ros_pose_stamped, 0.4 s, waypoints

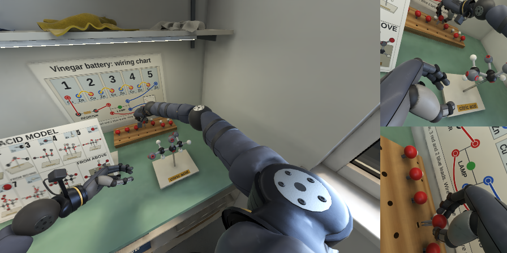R 829 -283 92, 36 -27 -89, 86 47 21, 22, tips 15 27 124, 24 64 125, 6 64 125, -10 43 56, -22 42 51. L 462 -62 146, -34 -85 -40, -94 27 21, 30, tips 15 -24 124, 24 -70 125, 6 -69 125, -10 -40 66, -21 -39 60. Base. Head -42 38. Camera 115 -58 583, 58 -52 -62, -67 -74 0
right_pose: {position: {x: 0.8286, y: -0.2831, z: 0.0918}, orientation: {x: 0.514, y: 0.826, z: -0.017, w: 0.231}}
right_gripper: {position: 0.0221}
right_thumb: {thumb_x: 0.0152, thumb_y: 0.0265, thumb_z: 0.1243}
right_index: {index_x: 0.0236, index_y: 0.0636, index_z: 0.1249}
right_middle: {middle_x: 0.0060, middle_y: 0.0638, middle_z: 0.1255}
right_ring: {ring_x: -0.0101, ring_y: 0.0433, ring_z: 0.0561}
right_little: {little_x: -0.0224, little_y: 0.0421, little_z: 0.0508}
left_pose: {position: {x: 0.4621, y: -0.0616, z: 0.1457}, orientation: {x: 0.550, y: -0.632, z: 0.252, w: 0.484}}
left_gripper: {position: 0.0301}
left_thumb: {thumb_x: 0.0152, thumb_y: -0.0242, thumb_z: 0.1241}
left_index: {index_x: 0.0239, index_y: -0.0696, index_z: 0.1250}
left_middle: {middle_x: 0.0060, middle_y: -0.0691, middle_z: 0.1252}
left_ring: {ring_x: -0.0099, ring_y: -0.0401, ring_z: 0.0658}
left_little: {little_x: -0.0215, little_y: -0.0390, little_z: 0.0598}
base: {forward: 0.0000, left: 0.0000, turn_left: 0.000}
head: {pan: -0.732, tilt: 0.669}

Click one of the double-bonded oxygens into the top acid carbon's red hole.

right_pose: {position: {x: 0.8150, y: -0.2763, z: 0.1134}, orientation: {x: 0.413, y: 0.859, z: -0.061, w: 0.296}}
right_gripper: {position: 0.0074}
right_thumb: {thumb_x: 0.0148, thumb_y: 0.0355, thumb_z: 0.1224}
right_index: {index_x: 0.0229, index_y: 0.0617, index_z: 0.1246}
right_middle: {middle_x: 0.0059, middle_y: 0.0578, middle_z: 0.1234}
right_ring: {ring_x: -0.0102, ring_y: 0.0434, ring_z: 0.0560}
right_little: {little_x: -0.0221, little_y: 0.0422, little_z: 0.0507}
left_pose: {position: {x: 0.4510, y: -0.0981, z: 0.1160}, orientation: {x: 0.566, y: -0.645, z: 0.232, w: 0.459}}
left_gripper: {position: 0.0260}
left_thumb: {thumb_x: 0.0153, thumb_y: -0.0294, thumb_z: 0.1231}
left_index: {index_x: 0.0235, index_y: -0.0667, index_z: 0.1245}
left_middle: {middle_x: 0.0065, middle_y: -0.0653, middle_z: 0.1243}
left_little: {little_x: -0.0214, little_y: -0.0389, little_z: 0.0597}
head: {pan: -0.730, tilt: 0.669}
